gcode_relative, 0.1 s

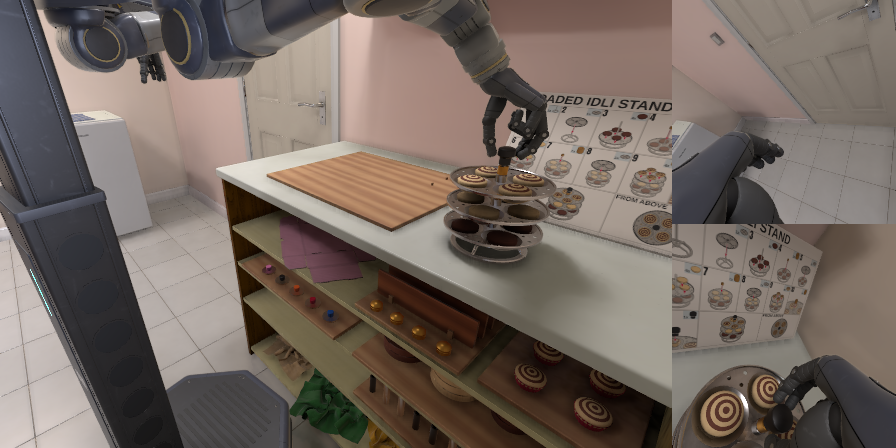R 432 -544 1076, -1 0 -100, 51 -86 -1, 32, tips 14 23 124, 24 70 125, 6 71 125, -10 42 56, -22 42 51. L 335 504 1167, 0 0 -100, -79 -61 0, 96, tips 15 12 123, 21 -106 124, 4 -106 125, -13 -107 122, -28 -104 102. Base. Camera -238 -687 1230, 70 56 -44, 62 -78 -1

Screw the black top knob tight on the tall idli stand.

T1 G91 G1 X-0.5 Y-0.3 Z0.2 A0.0 B0.0 C9.5 S33.7
T1 M100 (ring) 0.0 -1.1 2.2
T1 M100 (little) 0.4 -0.3 1.2
